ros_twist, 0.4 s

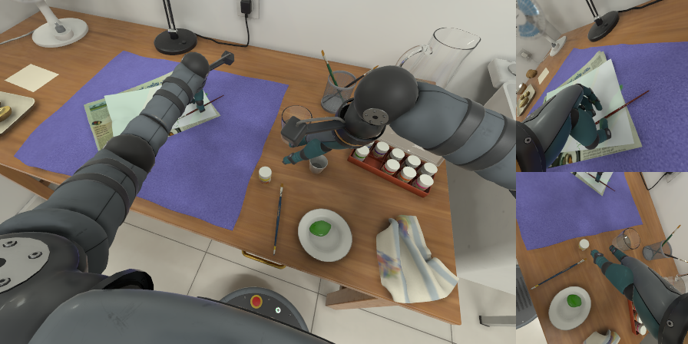R 380 -18 884, -28 -23 -93, 76 54 -36, 48, tips 69 88 87, 35 146 93, 6 155 100, -23 148 93, -49 124 82. L 586 387 764, -1 -1 -100, -52 -86 1, 8, tips 18 -30 107, 18 -64 108, 6 -44 75, -9 -40 66, -21 -39 60. Camera 121 23 1280, 50 17 -85, 32 -95 0

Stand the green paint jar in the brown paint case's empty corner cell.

right_twist: {linear: {x: 0.000, y: 0.000, z: 0.000}, angular: {x: 0.00, y: 0.00, z: 0.00}}
right_gripper: {position: 0.048}
right_thumb: {thumb_x: 0.000, thumb_y: 0.000, thumb_z: 0.000}
right_index: {index_x: 0.000, index_y: 0.000, index_z: 0.000}
right_middle: {middle_x: 0.000, middle_y: 0.000, middle_z: 0.000}
right_ring: {ring_x: 0.000, ring_y: 0.000, ring_z: 0.000}
right_little: {little_x: 0.000, little_y: 0.000, little_z: 0.000}
left_twist: {linear: {x: -0.003, y: -0.001, z: -0.033}, angular: {x: 0.00, y: 0.00, z: 0.00}}
left_gripper: {position: 0.009}
left_thumb: {thumb_x: 0.000, thumb_y: 0.000, thumb_z: 0.000}
left_index: {index_x: 0.000, index_y: 0.000, index_z: 0.000}
left_middle: {middle_x: 0.000, middle_y: 0.000, middle_z: 0.000}
left_ring: {ring_x: 0.000, ring_y: 0.000, ring_z: 0.000}
left_little: {little_x: 0.000, little_y: 0.000, little_z: 0.000}
